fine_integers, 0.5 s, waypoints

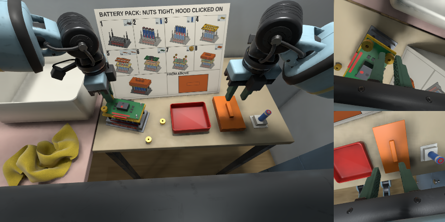R 461 -226 925, 1 0 -100, 1 -100 0, 36. L 506 169 895, 1 0 -100, 99 12 1, 18. Base. Head -3 58. Camera 184 -3 1295, 53 -3 -84, -5 -100 0
46071,-22642,92548,31371,202,199,3624,50570,16865,89462,20828,23416,131,1784,0,0,0,-505,10062

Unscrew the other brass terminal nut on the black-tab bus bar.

46083,-22642,92527,31398,184,145,3624,50582,16856,89463,29079,11809,69,2885,7,19,0,-473,9889
